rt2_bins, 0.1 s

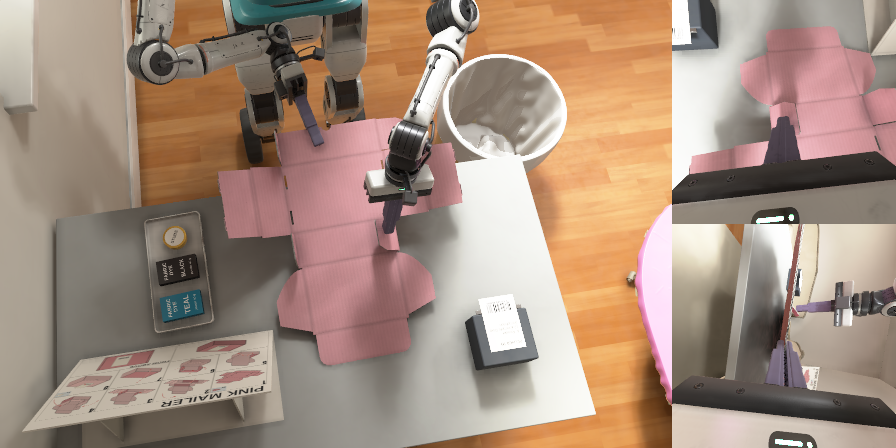R 439 -24 879, 95 20 -23, 23 0 97, 2. L 670 90 876, 29 -11 -95, 1 -99 12, 0. Base. Camera 1061 -126 2083, -33 8 -94, 19 98 2

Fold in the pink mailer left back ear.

0 128 128 128 128 128 128 255 126 122 118 135 128 128 255 128 128 128
